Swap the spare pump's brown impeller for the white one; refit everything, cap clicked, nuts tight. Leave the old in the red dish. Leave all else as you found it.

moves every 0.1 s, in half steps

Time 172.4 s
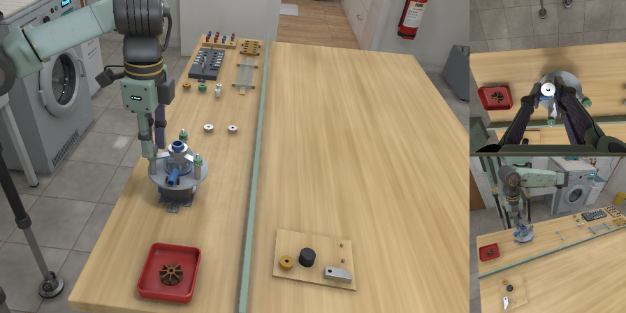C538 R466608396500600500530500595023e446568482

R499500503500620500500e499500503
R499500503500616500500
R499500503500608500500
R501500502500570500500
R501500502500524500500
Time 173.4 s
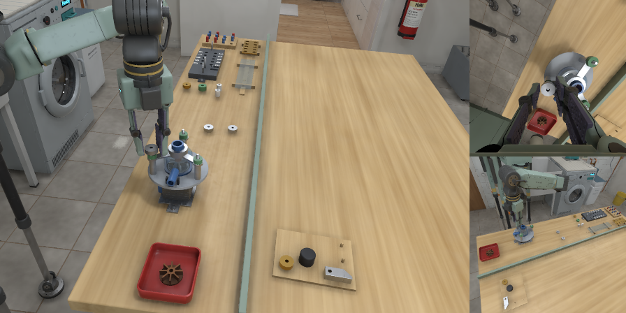C538 R466608396500600500592500539032e448573481

R500500500
R500500500500492500500
R500500500500454500500
R500500500500414500500
R500500500500394500500e482458508
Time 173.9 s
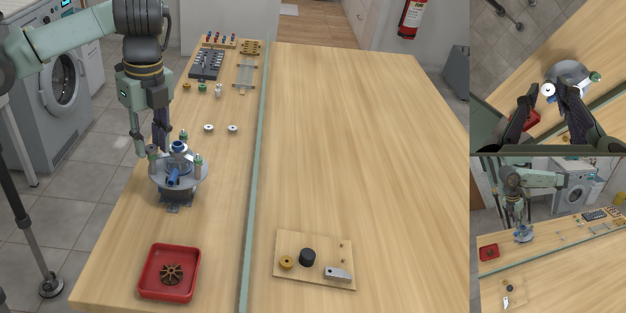C538 R466608396500600500567500574032e446570481

R500500500500392500500
R500500500500390500500
R500500500500392500500
R500500500500394500500e490482503
R501500502500392500500e494490502
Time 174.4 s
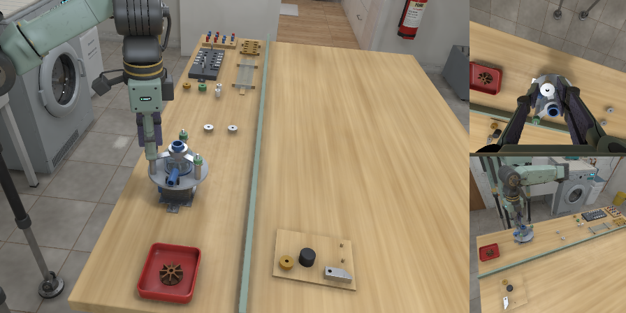C538 R466608396500600500471500596032e442560482

R500500500500394500500e501504502
R500498500500392500500e498498501
R499500498500392500500e501502502
R500500500500390500500e501502502
R500500500500392500500e503506501
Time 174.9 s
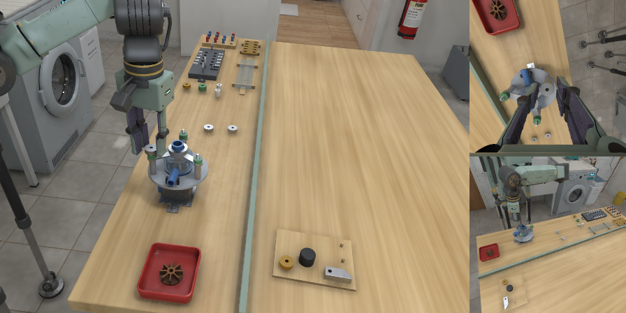C538 R466608396500600500403500526032e442560482

R500500500500392500500e498498501
R500500500500392500500e500500500
R500500500500390500500e498498501
R500500500500392500500e500500500
R500500500500398500468
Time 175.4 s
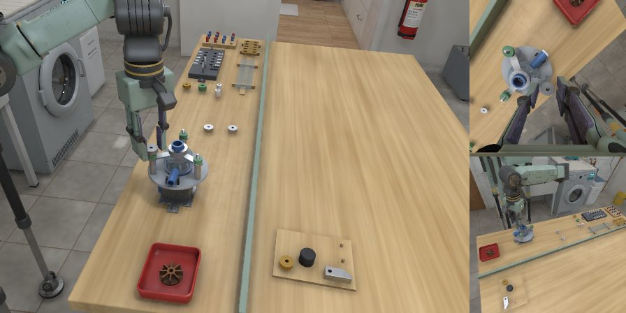C538 R466608396500600500427500432032e442560483

R500500500500436500500e494488500
hold
R500500500
R500500500500508500500
R500500500500546500500
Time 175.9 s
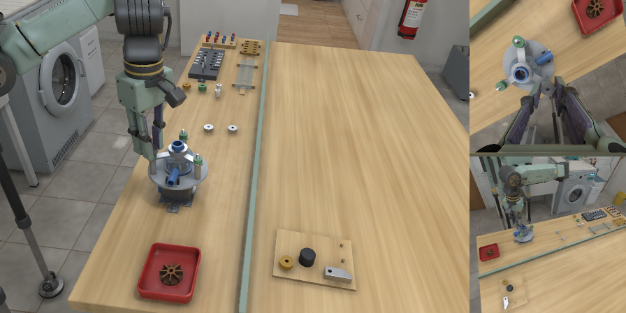C538 R466608396500600500436500423024e441559483

R500500500500588500500
R500500500500606500500
R500500500500610500500
R499500498500610500500
R497500499500610500500e504510501
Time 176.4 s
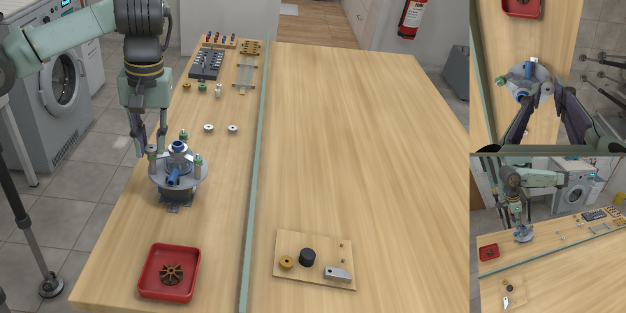C538 R466608396500600500401500512023e446569482

R497500499500610500500
R497500499500610500500e499498503
R497500499500612500500e499500503
R497500499500608500500e495490504
R497500499498608501500
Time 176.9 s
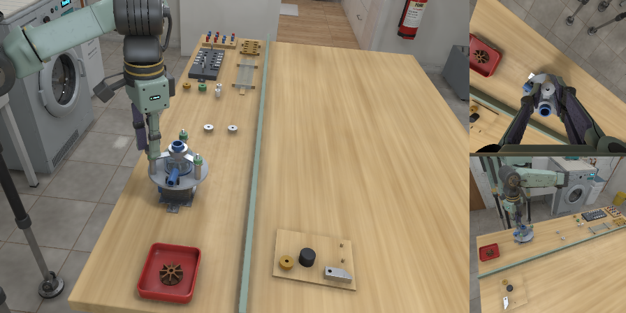C538 R466608396500600500459500591023e446568482

R498500501498610501500e501504502
R498500501500610500500e498496501
R496500501500604500500e498496501
R496500501500568500500
hold
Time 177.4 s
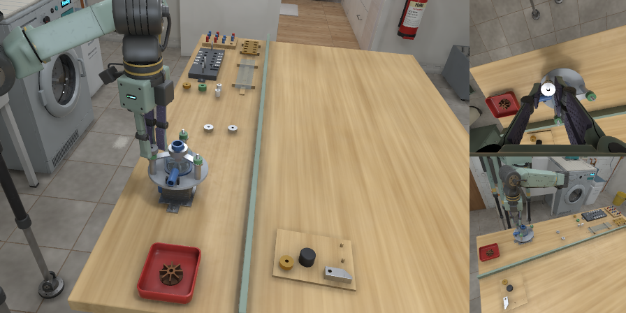C538 R466608396500600499537501593023e446569482

hold
hold
R499500503503528501500
R499500503503556501500e499494498
R501500502500566500500e492484502
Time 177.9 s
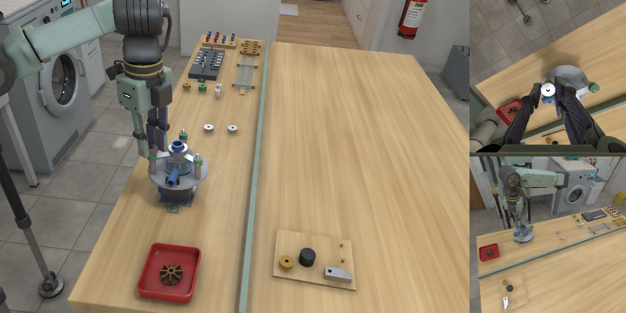C538 R466608396500600500560500580023e446569482

R500500500500560500500
R500500500500538500500
R500500500500516500500
hold
hold
R500500500500504500512
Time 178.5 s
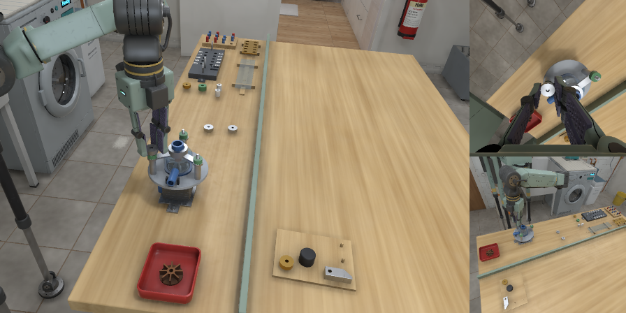C538 R466608397500600500575500566023e446569482

hold
hold
hold
hold
hold
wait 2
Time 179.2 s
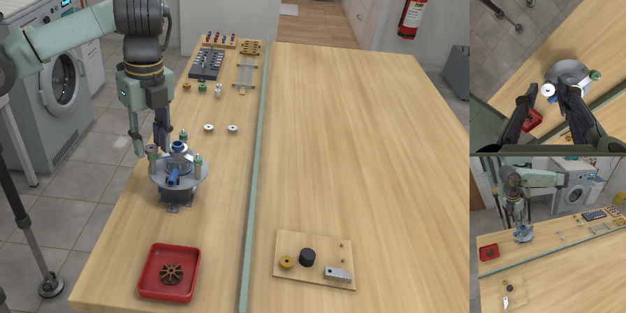C538 R466608397500600500577500564035e446569482

R501478502500496500500
R502460508500486500500
R512462532500462500500
R524472560500434500500
R532486584500414500500
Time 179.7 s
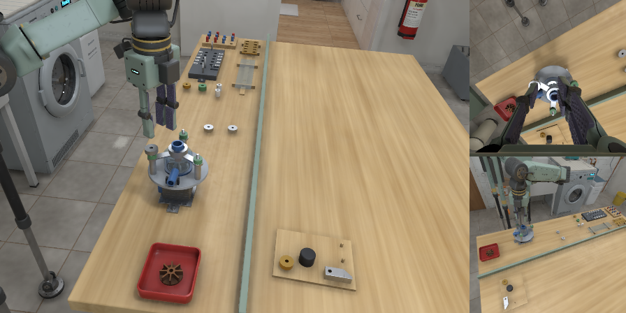C538 R470600406500600500548500588035e442564486

R538496599500400500500e444474567
R540506603500396500500
R540510605500394500500
R540516603500396500500
R540520603502398499500
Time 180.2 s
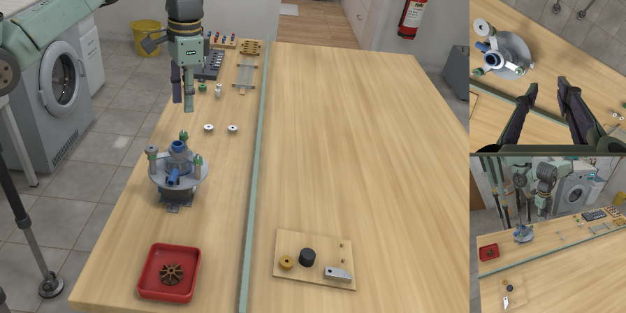C538 R481603434500600499453501588035e427560502

R540530603502394499500
R535538596500396500500e472520536
R534554590500394500500e480530534
R531568576500398500500
R524580560502400499500
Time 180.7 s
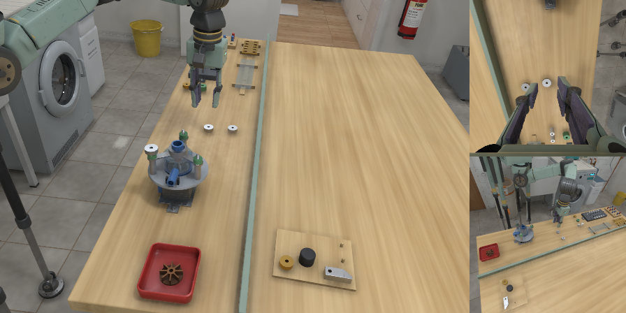C538 R490617458500600499401500511035e418563512

R514580537502412499500
R507566521502434499500
R502544508500458500500
R500520500500478500500
hold
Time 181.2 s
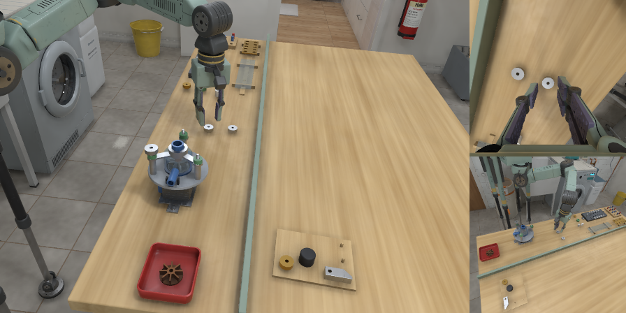C538 R491630462499600500406499465035e417566514

hold
hold
hold
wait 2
R500518500
R499536503
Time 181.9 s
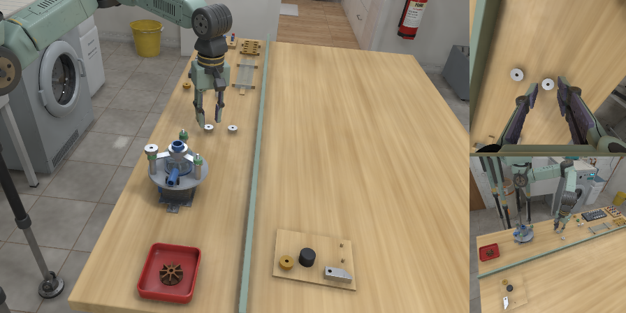C538 R491632462500600500406500466035e417567514

R499538503
R498528501500500500465
R499514498
hold
hold
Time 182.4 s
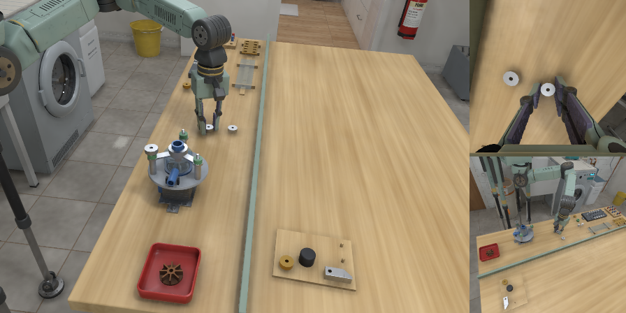C538 R491637462500600500406500466024e418569515

hold
hold
R500472500500480500500
R501440496500454500500e496480495
R500408481500424500500e500472487
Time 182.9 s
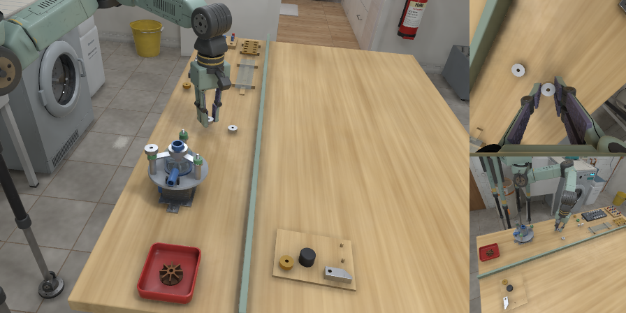C538 R491628461500600500417500444023e417567514

R499394465500400500500e510468478
R498394442502388499500e517452463
R497406421500384500500e520432445
R498430408501392502500
R498448402500398500500e525442433
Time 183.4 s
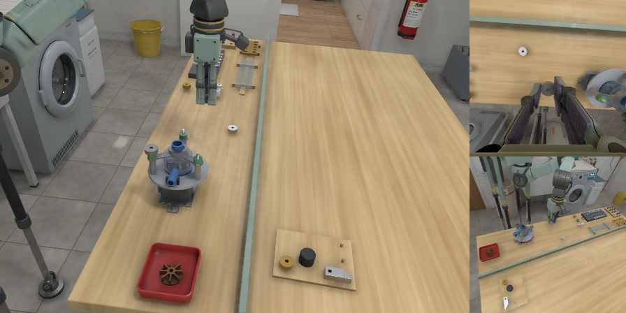C538 R490604442500600501504501400023e422552502

R498462398500400500500e533466439
R497472394498398501500e534474436
R496482392500398500500e538482435
R496488384499392498500e545494431
R497498381499390498500e552510428
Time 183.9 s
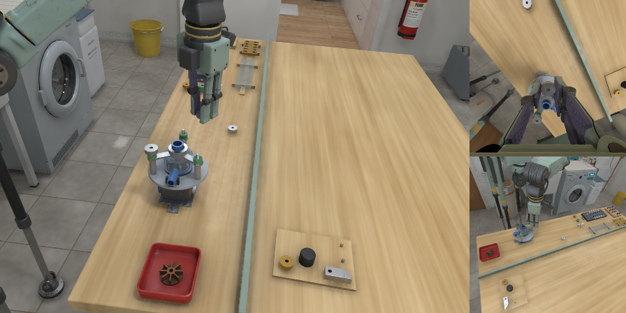C538 R489598412500600501585500447023e432545484

R497510387500394500500e561540434
R496520404498404501500e564560445
R498530442497430499500e548560472
R500530473499456498500e526538489
R499518492500480500500
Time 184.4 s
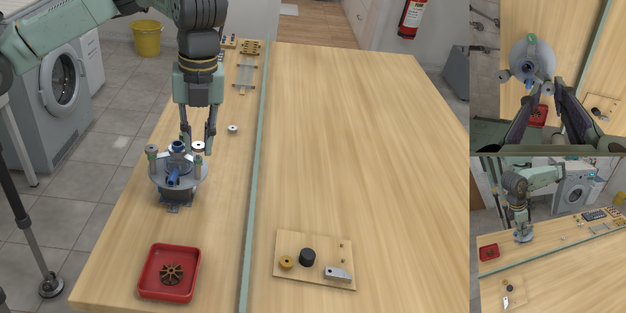C538 R489604394500600500599500510023e445557472

hold
hold
hold
R498502501
R498504501
R501510502
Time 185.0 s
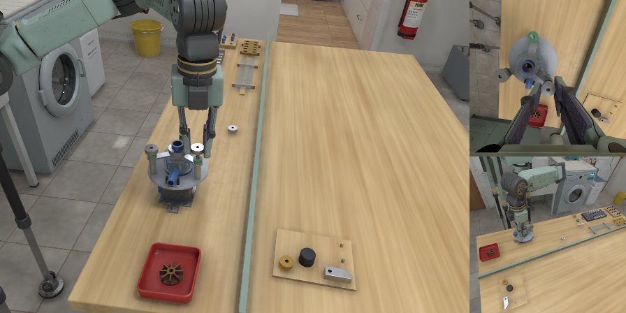C538 R488605394500600500599500511023e445558472

R501512502
R500514500
R500512500
R500508500
hold
hold
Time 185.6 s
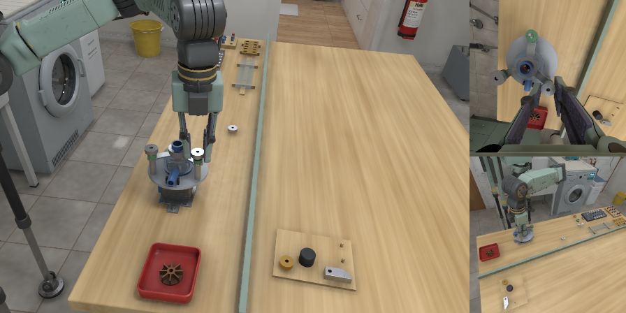C538 R488608394500600500599500511023e446559472

R500504500500548500500
R500504500500598500500
R500504500500614500500
R500504500500618500500
R500504500500620500500
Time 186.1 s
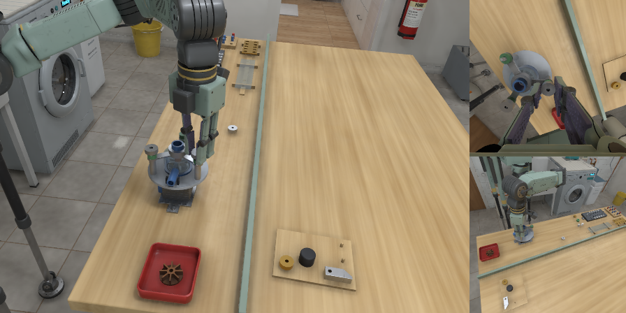C538 R488608394500600500578500438023e448564473

R500504500500620500500e514534498
R500504500500620500500
R499504498500618500500
R499504498500618500500e500500500
R497504499500620500500
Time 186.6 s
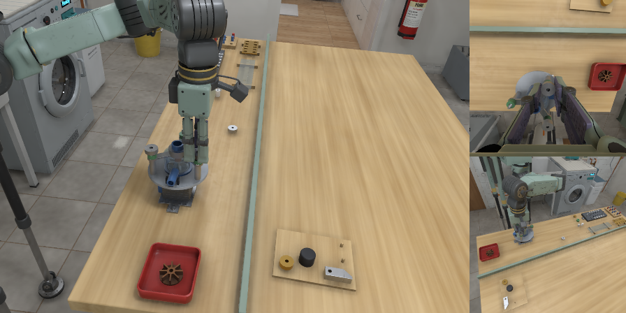C538 R489608394500600500479500402023e450569473

R497504499500618500500e500502500
R497504499501616502500e498496501
R497504499501616502500
R497504499500618500500e500500500
R497504499500618500500e498494501
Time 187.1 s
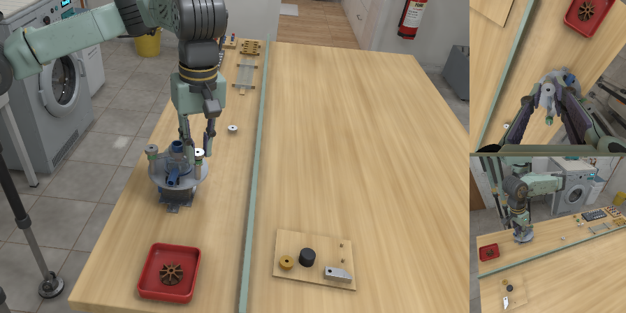C538 R489608394500600500404500473023e450569473

R497504499500618500500
R496504499500618500500e502506499
R496504501502618499500e498496501
R496504501502620499500
R496504501500616500500e501502502
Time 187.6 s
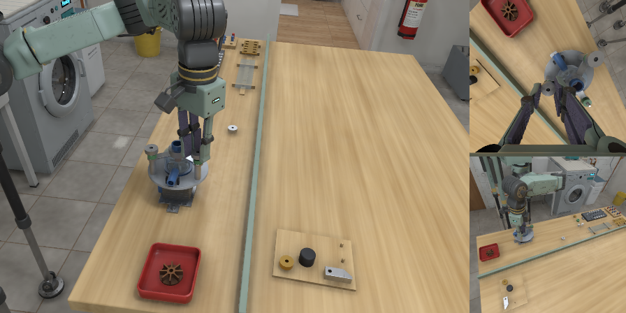C538 R489608394501600500432501574023e450569472

R498504501501618502500e498494501
R498504501501618502500
R498504501500618500500e502506499
R499504503500618500500e498496501
R499504503500618500500
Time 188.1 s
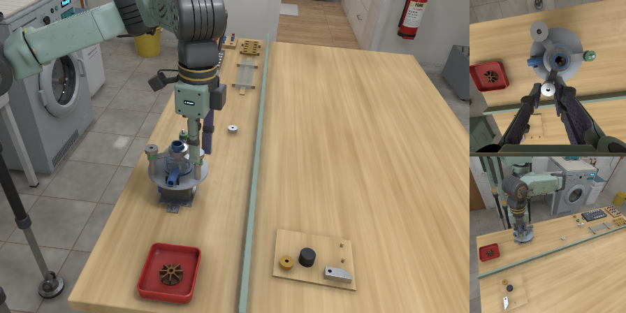C538 R489608394500600499536500593023e450569473

R499504503502608499500
R498504501502568499500
R498504501500526500500
hold
hold
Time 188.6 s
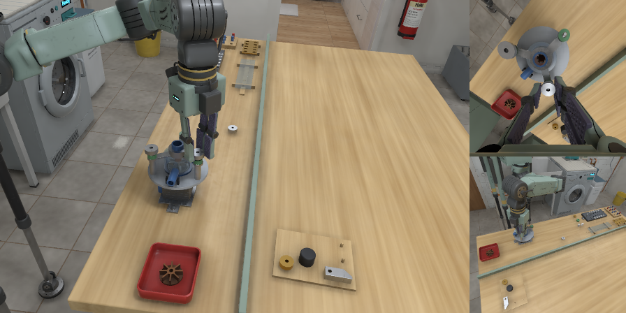C538 R488608394500600499577500563023e451571472

R501502502502500499510
R501500502502492499509
R500498500500450500500
R498498501500408500500
R500498500500388500500
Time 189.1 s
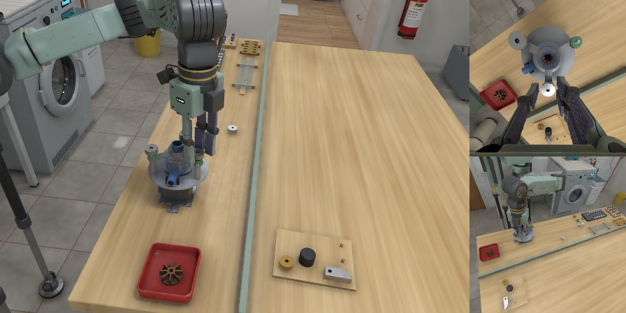C538 R488608394500600500550500587032e450569472

R500500500500386500500
R500500500498384501500
R500500500500382500500
R500498500500384500500e485466501
R500500500500384500500
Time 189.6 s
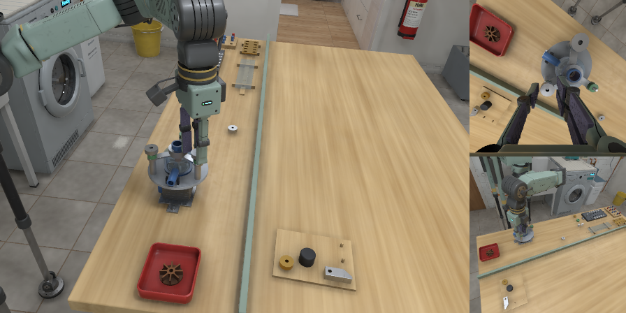C538 R488608394500600500447500585032e447562473

R500500500500384500500e494488502
R500500500500384500500e498496501
R500500500500384500500e499500503
R500500500500384500500e501502502
R500500500500384500500e498496501
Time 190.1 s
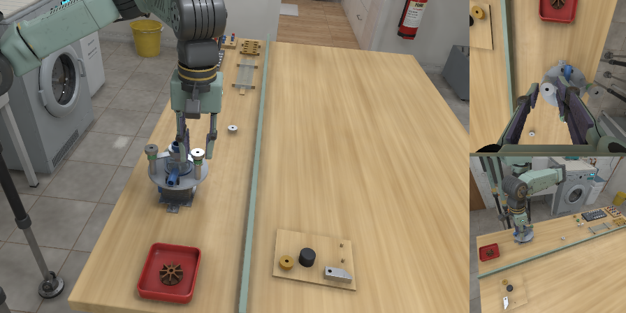C538 R488608394500600500400500491032e446560473

R500500500500386500500e500502500
R500500500500384500500
R500500500500384500500e503504501
R500500500500384500500e503504501
R500502500500386500500e504510501
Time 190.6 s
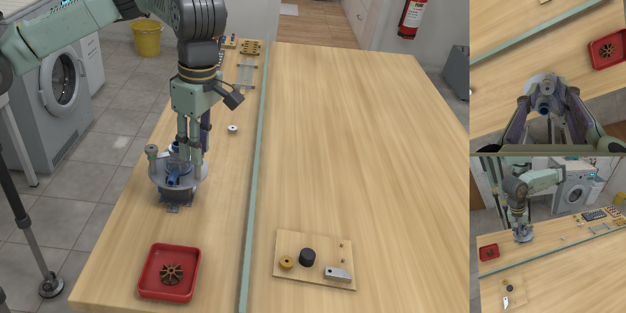C538 R488608394500600500461500408032e446560473

R500500500500382500500
R500500500500384500500e497492499
R500498500502386499500e502504499
R500500500500384500500e502506499
R502500499500384500500e502506499
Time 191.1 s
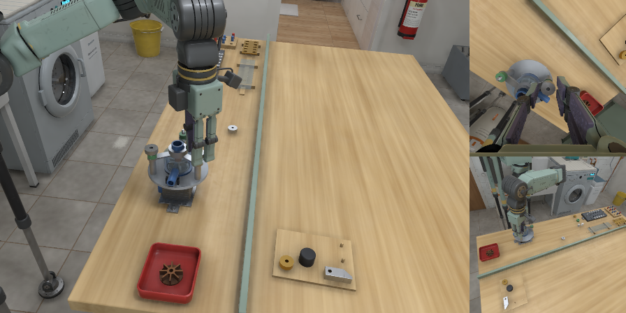C538 R488608394500600500564500423032e446560473

R500500500500394500468
R500500500500430500500
R500500500
hold
R500500500500508500500
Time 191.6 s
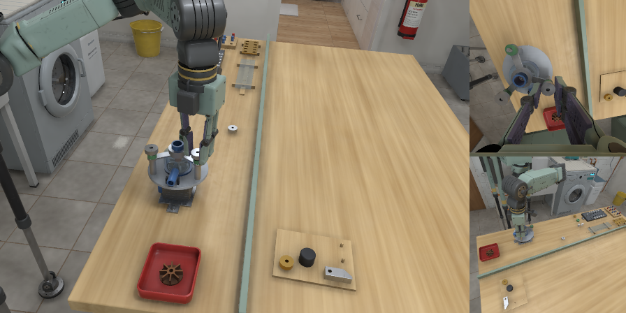C538 R489608394500600500594500465024e445559472

R500500500500550500500
R500500500500594500500
R500500500500614500500
R500500500500618500500e515536501
R499500498500616500500
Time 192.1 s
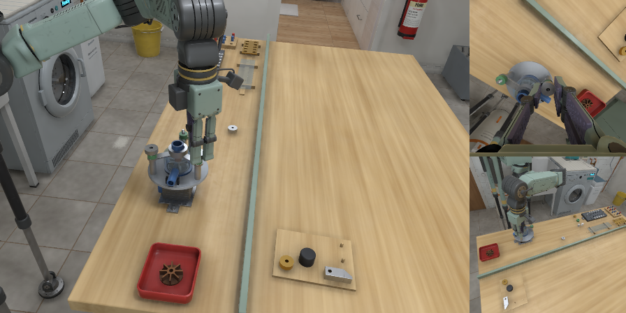C538 R489608394500600500541500409023e448565473

R497500499500618500500
R497500499500616500500
R497500499501620502500e504512499
R497500499501618502500e499498498
R497500499500616500500
